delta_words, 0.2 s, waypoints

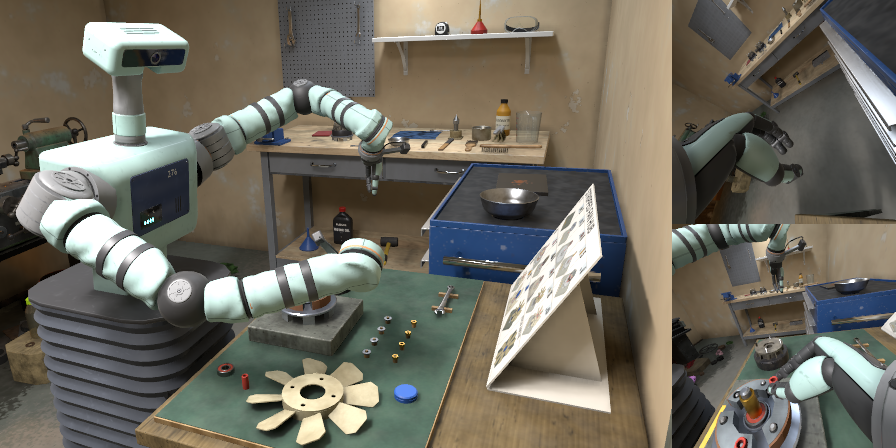R -36 457 1017, -65 58 49, 61 1 79, 1, tips 13 28 105, 14 47 106, 6 37 55. L 84 390 1416, 0 100 0, 11 0 -99, 24, tips 12 -21 105, 20 -57 105, 6 -57 105. Base. Camera 583, -1 32 95, 100 4 0

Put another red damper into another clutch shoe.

R right 1 down 1 away 1 tipnear 1 close 1t501512496i501493498m500500500 L right 0 close 1t500500499m500500500 B500500500
